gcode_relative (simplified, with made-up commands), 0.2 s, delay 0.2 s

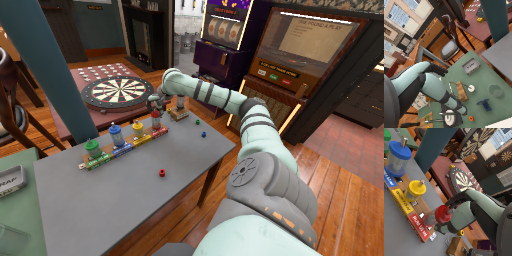R 536 -408 121, -1 -1 -100, 100 8 -1, 47, tips 12 9 104, 18 68 105, 3 69 105. L 515 205 284, 0 0 -100, -100 0 0, 81, tips 13 10 103, 18 -89 104, 3 -90 105. Base. Head -52 37. Camera 117 -70 516, 40 -63 -67, -78 -61 11

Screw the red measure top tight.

T1 G91 G1 X0.3 Y-0.6 Z-0.7 A-0.3 B0.1 C21.6 S47.2
T2 G91 G1 X0.5 Y-0.2 Z-0.2
